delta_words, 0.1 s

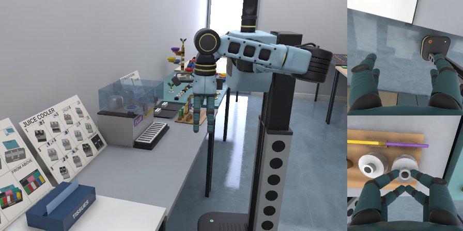R 187 609 2009, 0 100 0, 28 0 96, 17, tips 19 -17 130, 19 16 130, -19 7 127, -19 -7 127. L 89 299 824, 0 100 0, 8 0 100, 112, tips 19 66 131, 19 -66 131, -19 -66 131, -19 66 131. Base. Camera 677, 1 33 94, 100 -2 0

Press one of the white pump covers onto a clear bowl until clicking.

R left 7 up 56 near 9 tipaway 0 close 15t500508497i500488496m500498500r500502499 L right 0 tipaway 0 B500500500
